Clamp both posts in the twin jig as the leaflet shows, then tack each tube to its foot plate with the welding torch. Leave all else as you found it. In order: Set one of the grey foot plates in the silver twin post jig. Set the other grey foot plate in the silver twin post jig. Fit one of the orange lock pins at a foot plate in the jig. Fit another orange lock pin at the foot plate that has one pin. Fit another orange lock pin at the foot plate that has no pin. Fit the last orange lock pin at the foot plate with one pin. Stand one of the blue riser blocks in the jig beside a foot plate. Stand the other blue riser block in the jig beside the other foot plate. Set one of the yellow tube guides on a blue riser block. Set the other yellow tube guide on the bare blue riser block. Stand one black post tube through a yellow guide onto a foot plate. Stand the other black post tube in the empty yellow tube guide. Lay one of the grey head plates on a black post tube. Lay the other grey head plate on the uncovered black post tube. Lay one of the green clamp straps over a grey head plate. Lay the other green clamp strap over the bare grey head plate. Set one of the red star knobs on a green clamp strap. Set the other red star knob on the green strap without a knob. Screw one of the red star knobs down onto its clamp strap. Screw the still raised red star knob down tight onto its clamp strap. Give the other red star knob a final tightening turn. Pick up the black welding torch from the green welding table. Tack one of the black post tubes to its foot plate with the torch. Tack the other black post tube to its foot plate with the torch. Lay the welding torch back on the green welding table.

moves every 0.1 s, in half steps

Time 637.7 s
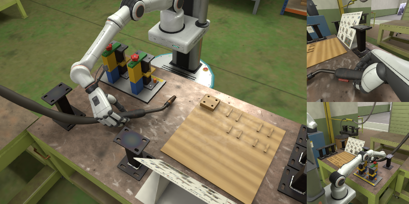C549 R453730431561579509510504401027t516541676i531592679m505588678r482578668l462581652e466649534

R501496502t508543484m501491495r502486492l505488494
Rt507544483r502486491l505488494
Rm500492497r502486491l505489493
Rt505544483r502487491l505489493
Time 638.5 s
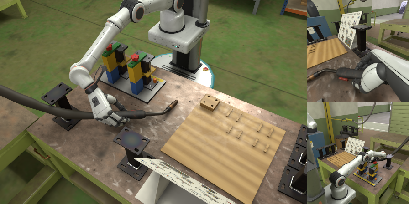C549 R453730431563577511511505401026t520541676i530592679m505584676r484564660l468563644e466651534

R500468500m501491496
R501464502m501490496
R501470502m501489495
R501480502
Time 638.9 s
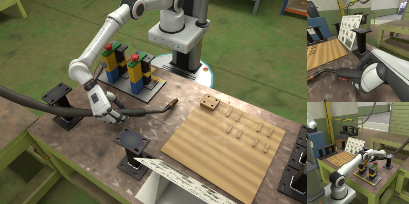C549 R453725431562578510511504401025t520541676i530592679m505584676r484564660l468562644e466647535

hold
hold
hold
Ri500500499m501488496r501490492l503494495
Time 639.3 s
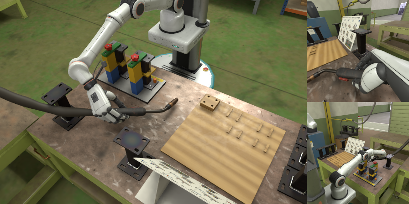C549 R453724431562578510511504401025t520541676i530592679m505584676r484564660l468562644e467646535

Ri499510500m501485492r502487490l505490492
Rl506490492
Rt500533486i498509499r501488491l507494495
Rt498518492i500509499m501492495r501493494l503497497
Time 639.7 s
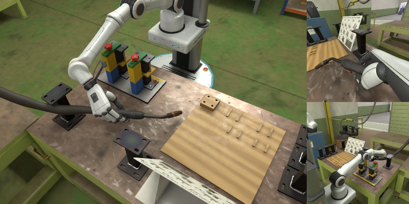C549 R453724431562578510511504401003t523566669i529607679m506575671r486555653l472553636e467647535

R501496502t498514493i501510499m501492495r501493494
Rt497513493i502506500r501493493
hold
hold
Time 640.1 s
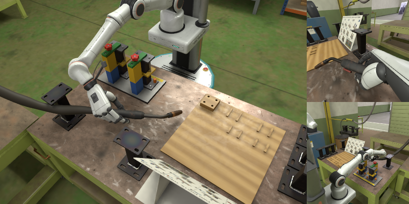C549 R453724431562578511511504401007t522566669i530616679m506574670r486553650l473551634e467647535

Rt496502503i500494501m501486491r501493492l501500497
Rt498508502r501489489l503494493
R501498502497502504500m501487491l503495494
R499494503r501492492
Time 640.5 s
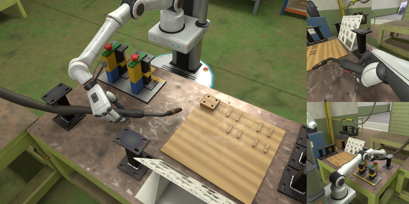C549 R453725431561579510511504401005t523564674i530611680m507570668r486550646l474547629e467646535

Rt497509497l503500499
R498494501499500498500t495510496l502501500
Rr501494494
R501496502t494510496l500501501
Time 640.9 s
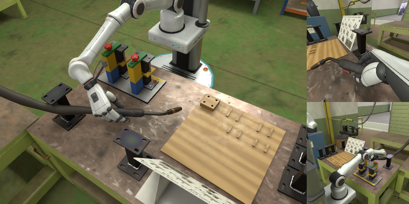C549 R453724430561579510511504401005t524564674i531611680m509570668r486548644l477547629e467646535

Rr501493493
hold
Rl501499499
Rr501493493l501498497
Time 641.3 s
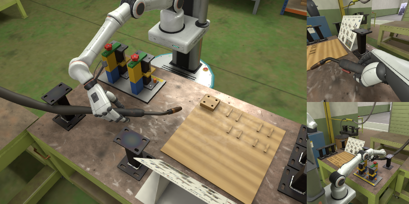C549 R453724431561579510511504401005t524563674i531611680m509570668r487548644l476547629e467646535

Ri499492498m498488491r500496493l499501498
Ri501492501m498487490r501491488l502492490
Ri501483497l502492490
Ri502483497m500491494l501492490
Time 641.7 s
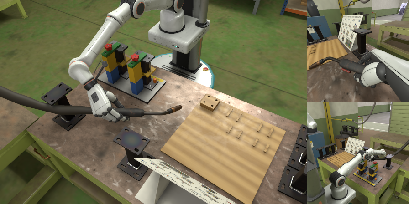C549 R453725431561579510511504401000t523564674i531600679m507566664r487545639l475541622e467646535

Rt495509496i501483496m500490492r501493493l502493489
Rt495511496i501483495r501495495l503494489
Ri500483495l504496492
Rt494513495i499484494
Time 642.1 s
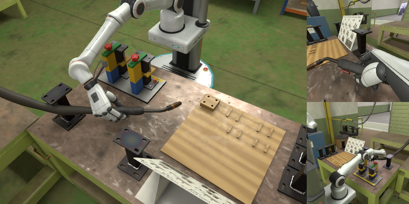C549 R453724431561579510511504401000t523561675i534587675m507563663r487542637l474538615e467646535

Rt494515494i498485494r500496495l504497495
Ri498486495r501496494
hold
hold
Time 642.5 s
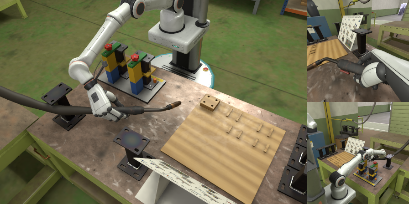C549 R453724431561579510511504401000t522560675i535585674m507563663r488542636l474538615e467646535

Ri495485494m500488489r500496492l504503498
Rr500494489l504501495
Rm500488489
Ri499488495m500488489
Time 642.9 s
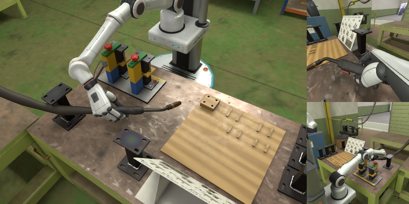C549 R453724431561579510511504401000t522560675i531582673m507561662r487542633l475539613e467646535

Rt494516494i499489496l504500497
Ri499490496m500488489l504501497
hold
Rm500488489
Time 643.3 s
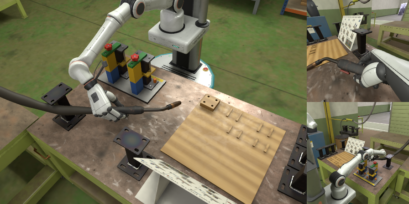C549 R453724431561579510511504401000t522560675i531581672m507560661r487542633l475540612e467646535

hold
hold
Rt514480502i499485493r501495490l503500494
Rt515477502m500488489r501493488l503499493
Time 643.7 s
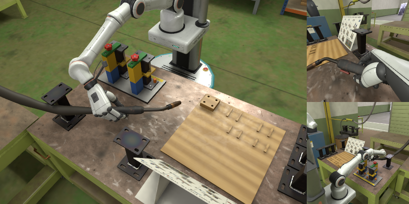C549 R453725431561579510511504401000t524557676i531579671m507556658r487541632l475540610e467646535

Rt516475502m500489488
R501498502t513474499i499495497m500490487r501496493
Rt511476498i499494496m501490487l503501497
Rt510486498i499493496m501491487r500498494l503501497
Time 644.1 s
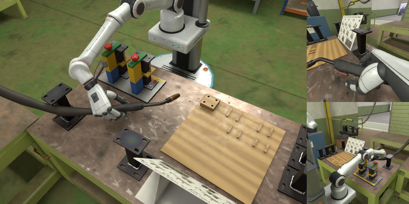C549 R453725431561579510511504401008t543526677i530566665m507544645r488537626l475538606e467646535

R501494502t509496498i499494496m502491487r500498494l503501497
Rt510502498i499494496m501492486l503500497
Rt510502498i500494496m500492486r501499495l503500497
Rt510501498i500493494m499492486l503501497
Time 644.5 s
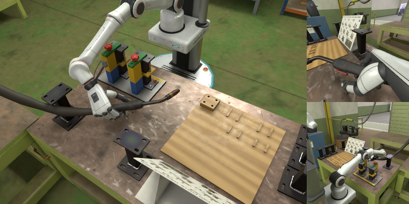C549 R453725431560579510511504401008t557519674i528558659m509538635r489535620l475538602e467646535

Rt509500498i500494495m498493486r500499497l503501497
Rt507500498m497494487r500500497l503501497
Rt501491500i500500503m499508503r498507502l501506502
Rt504500499i499495494m501508502r499506501l501505501
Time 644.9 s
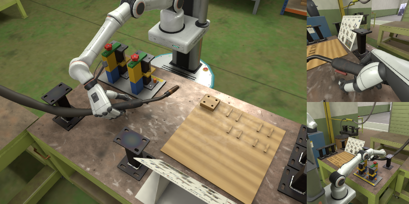C549 R453725431561579510511504401007t566517672i528553656m506537630r488536619l475539600e467646535

Rt504501499i499493492m502500494r500498491l502502497
Rt505503499m502494487r501493485l502499492
Rt504503499i499495496m502494489r501494488
Rt504503499i500498499m501498494r500498494l502501496
